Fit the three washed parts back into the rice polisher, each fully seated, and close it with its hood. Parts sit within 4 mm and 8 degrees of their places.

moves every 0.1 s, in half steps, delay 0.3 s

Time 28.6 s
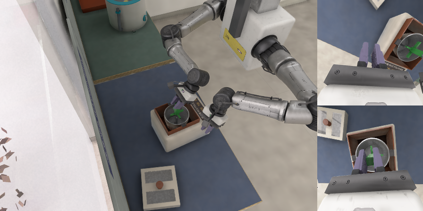C553 R515735421447581475456500590018e511704510 L548731387471593476434499575013e634668368

R500500500
hold
R500502500
R500508500
R500516500
R501522498
R501524498
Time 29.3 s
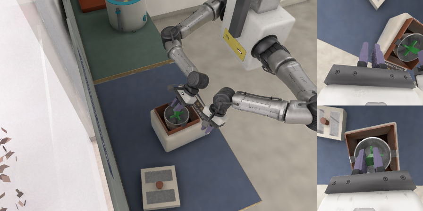C553 R515738421447581474456500590018e511706510 L548731387471593476434499575013e634668368

R500522500
R502524501
R500532500
R500538500
R500538500
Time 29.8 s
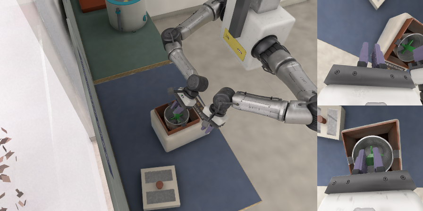C553 R515743421447581474456500590018e512709510 L548731387471593476434499575013e634668368

R500534500
R500526500
R500520500
R500516500
R500512500
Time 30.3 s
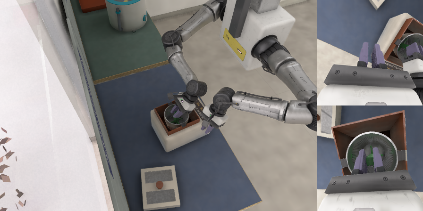C553 R515752421447581474456500590018e513714510 L548731387471593476434499575013e634668368

R500506500
hold
L502500501
hold
R500500500
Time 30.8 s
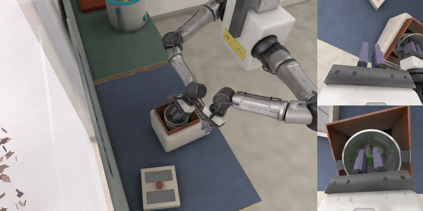C553 R515756421447581474456500590018e513716510 L547731387471593476434499575013e634668368

hold
hold
hold
R500500500500500500520
hold
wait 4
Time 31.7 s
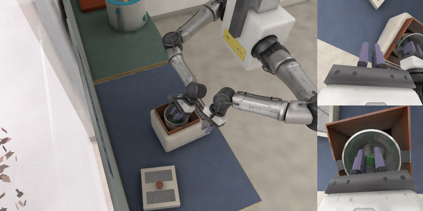C553 R515756421447581474456500590027e513715510 L548731387471593476434499575013e634668368

hold
Le498486503
Le495468509
Le490458513
Le489454514
L500500500500500500540e488452516
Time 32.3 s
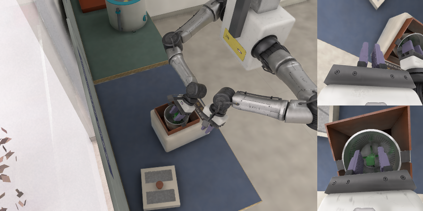C553 R515756421447581474456500590038e513715510 L548731387471593476434499575013e634667368

R500492500 L508506495500498500540e498474511
R500482500 L518516490500498500540
R502468501 L536534479499494502540
R500456504 L552552468495492504539
R494452518500502500500 L560560466495490504500
